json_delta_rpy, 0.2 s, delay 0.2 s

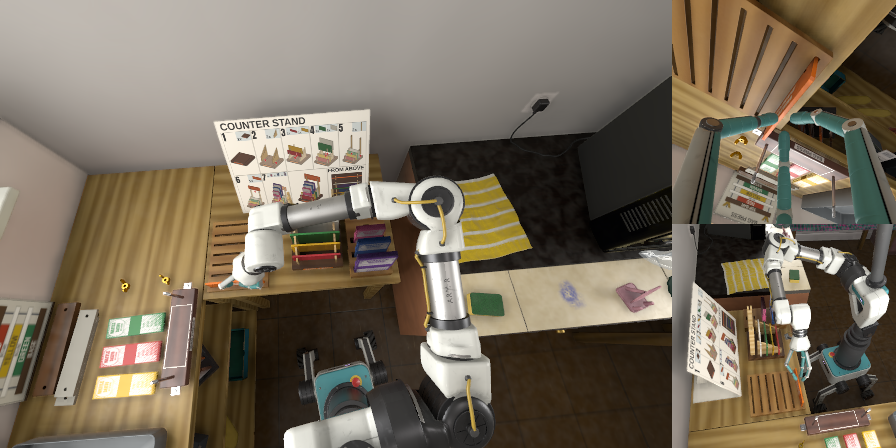R 493 239 89, 6 50 -87, -99 14 1, 19, tips 0 -16 200, 14 8 199, -13 8 199. Camera 289 -17 889, 36 -8 -93, -23 -97 0

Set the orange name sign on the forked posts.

{"arm": {"position": {"x": 0.2, "y": 3.8, "z": -7.9}, "grip": 0.07, "thumb": {"thumb_x": 0.0, "thumb_y": 4.9, "thumb_z": -0.5}, "index": {"index_x": -2.4, "index_y": -1.4, "index_z": 0.1}, "middle": {"middle_x": 2.1, "middle_y": -1.5, "middle_z": 0.3}}}
